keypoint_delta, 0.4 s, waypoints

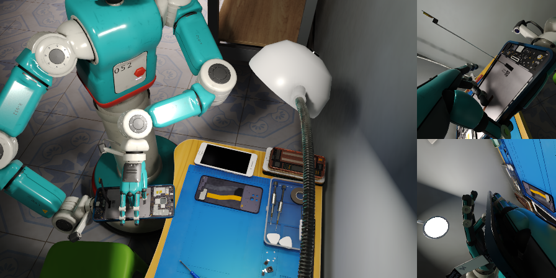R -163 614 363, 47 -88 1, 88 47 3, 19, tips 36 69 49, 17 95 64, 4 101 68, -11 95 64, -26 80 58. L -158 653 369, 0 98 -21, 1 21 98, 53, tips 11 5 77, 17 -90 69, 4 -26 68, -9 -86 72, -14 -26 39. Camera 782, 0 77 64, 100 0 0

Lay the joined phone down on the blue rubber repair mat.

R500500501504501499496497498t500500500i500500500m499500500r501499501l499502495 L500501503500498496500501505t499498501i500500500m500505500r500501500l500500499
